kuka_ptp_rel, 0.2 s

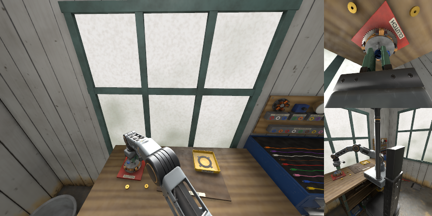R joints -39 57 58 0 65 -16, 528 380 121, 0 0 -100, -82 58 0, 17. Torso joints 574. Base. Camera 31 170 771, 89 3 -46, 4 -100 0

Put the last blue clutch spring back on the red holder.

PTP_REL {A1 -0.04, A2 0.37, A3 -0.08, A4 -0.01, A5 -0.29, A6 0.04}
GRIP(11.5)
